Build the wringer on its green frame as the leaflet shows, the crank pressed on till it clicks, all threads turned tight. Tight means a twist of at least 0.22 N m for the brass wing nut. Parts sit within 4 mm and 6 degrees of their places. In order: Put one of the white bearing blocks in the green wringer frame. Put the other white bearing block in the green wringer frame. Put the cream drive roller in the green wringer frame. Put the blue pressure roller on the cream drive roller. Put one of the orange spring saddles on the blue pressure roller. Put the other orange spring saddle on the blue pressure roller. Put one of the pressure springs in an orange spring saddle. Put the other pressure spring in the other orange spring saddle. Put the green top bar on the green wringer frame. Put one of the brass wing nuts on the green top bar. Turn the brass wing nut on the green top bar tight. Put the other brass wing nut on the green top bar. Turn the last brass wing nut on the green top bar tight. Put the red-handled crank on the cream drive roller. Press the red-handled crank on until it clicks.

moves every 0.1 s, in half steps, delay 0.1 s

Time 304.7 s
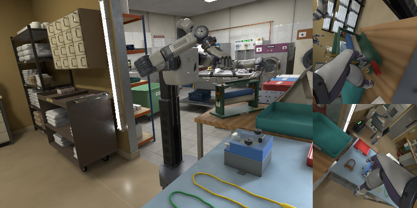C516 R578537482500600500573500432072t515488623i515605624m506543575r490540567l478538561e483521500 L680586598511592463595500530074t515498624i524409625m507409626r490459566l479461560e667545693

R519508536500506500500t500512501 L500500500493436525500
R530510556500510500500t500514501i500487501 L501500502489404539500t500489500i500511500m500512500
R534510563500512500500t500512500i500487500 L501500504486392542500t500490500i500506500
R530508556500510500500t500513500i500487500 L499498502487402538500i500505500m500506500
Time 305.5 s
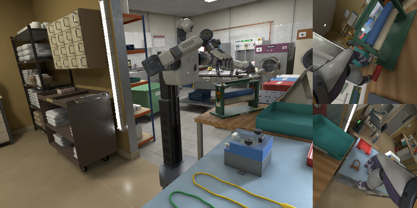C516 R586540498500600500566500425030t515515624i515577625m506544574r490540566l478539559e494521497 L680586598512593464524532592040t515481625i524426626m506427626r490459566l479461560e658536713

R526510549500508500500t500499500 L502498492499470527500t500490498i499506499m500506499r500500499l500500499
R532510558500510500500t501511498i501486497m500500499r500500499l501500499 L506498487501482527500t499503501i500499501m500499501r500500501l500500501
R535512560501510502500t500503500i499498500m500500501r500501500l501500500 L510500486501486527500i500498500
R535512560501510502500t501518496i502484496m500500499r500500499l501500499e572488493 L509500488500486529500t500505501
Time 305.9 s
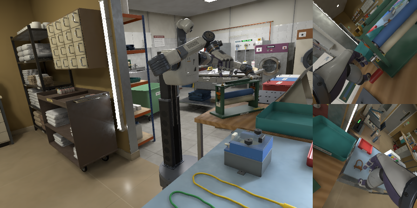C516 R591541507501600500562499422019t515522624i516569625m506543574r490540566l478539559e503520495 L680586597504594465496535594028t515474624i523431625m506431625r490460565l478461559e658535713

R533512561500510500500t499498500i499506501m500500501r500500501l500500501e571476499 L508502488500488529500t500502500
R533512561500512500500t499496501e564460501 L507500489498488529500e508506486
R533512561500512500500e565450505 L507502489496486528500
R534512559500510500500e565444512 L509506490497488524500
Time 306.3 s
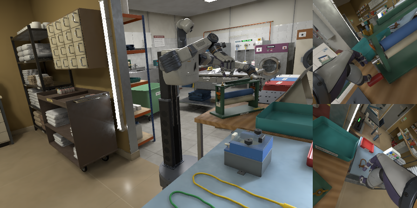C516 R598544519500600500556500417012t515528623i516566625m506543574r490540566l479539559e517516494 L682586594488593465481533593036t515479624i524428625m506428625r490459566l478461560e660537710

R533512561500510500500e568442517 L506518493497490520500
R535512561500510500500e569438521 L503528497497494512500
R535510561500510500500e571436528 L501542498
R533510561502510501500e569436536 L501548496499500502500
